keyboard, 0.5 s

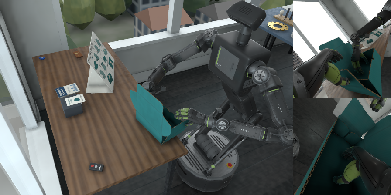R 91 1117 1034, -6 100 -4, 44 -1 -90, 77, tips 16 0 124, 21 91 125, 4 92 125, -12 92 121, -27 93 108. L 230 979 929, -65 71 25, 66 70 -27, 71, tips 14 -3 124, 21 -89 126, 4 -89 125, -13 -90 121, -27 -90 109. Base. Camera 1134, 2 66 75, 100 -3 0

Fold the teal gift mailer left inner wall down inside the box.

R> a1 f1 x4 L> a23 r3 w28 e3 x4 thumb 1 -2 1
